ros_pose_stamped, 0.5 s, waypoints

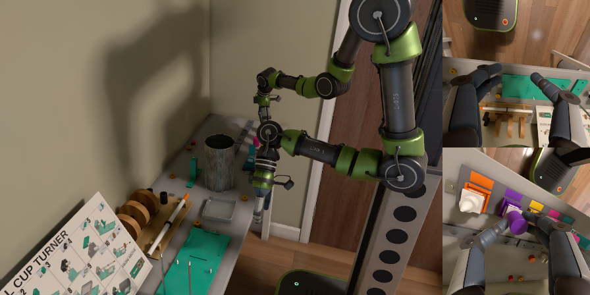R 430 -469 899, -14 22 -97, -47 84 26, 24, tips 0 -21 145, 12 19 147, -12 20 146. L 293 250 993, 0 0 -100, 0 100 0, 47, tips 0 33 145, 12 -31 147, -12 -31 147. Base. Camera 157 1104 1751, 25 -81 -53, -95 -30 2
right_pose: {position: {x: 0.4302, y: -0.4688, z: 0.8994}, orientation: {x: 0.252, y: -0.959, z: -0.124, w: 0.041}}
right_gripper: {position: 0.0239}
right_thumb: {thumb_x: 0.0000, thumb_y: -0.0213, thumb_z: 0.1454}
right_index: {index_x: 0.0115, index_y: 0.0194, index_z: 0.1469}
right_middle: {middle_x: -0.0115, middle_y: 0.0200, middle_z: 0.1464}
left_pose: {position: {x: 0.2930, y: 0.2499, z: 0.9928}, orientation: {x: -0.002, y: 1.000, z: 0.001, w: 0.001}}
left_gripper: {position: 0.0473}
left_thumb: {thumb_x: 0.0000, thumb_y: 0.0329, thumb_z: 0.1453}
left_index: {index_x: 0.0115, index_y: -0.0315, index_z: 0.1466}
left_middle: {middle_x: -0.0115, middle_y: -0.0315, middle_z: 0.1466}
base: {forward: 0.0000, left: 0.0000, turn_left: 0.000}

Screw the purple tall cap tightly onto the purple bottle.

right_pose: {position: {x: 0.4284, y: -0.4688, z: 0.8987}, orientation: {x: -0.095, y: -0.987, z: -0.130, w: -0.005}}
right_gripper: {position: 0.0059}
right_thumb: {thumb_x: 0.0000, thumb_y: -0.0057, thumb_z: 0.1396}
right_index: {index_x: 0.0115, index_y: 0.0077, index_z: 0.1426}
right_middle: {middle_x: -0.0115, middle_y: 0.0100, middle_z: 0.1430}
left_pose: {position: {x: 0.2927, y: 0.2498, z: 0.9929}, orientation: {x: -0.002, y: 1.000, z: 0.001, w: 0.001}}
left_gripper: {position: 0.0474}
left_thumb: {thumb_x: 0.0000, thumb_y: 0.0331, thumb_z: 0.1454}
left_index: {index_x: 0.0115, index_y: -0.0321, index_z: 0.1462}
left_middle: {middle_x: -0.0115, middle_y: -0.0321, middle_z: 0.1462}
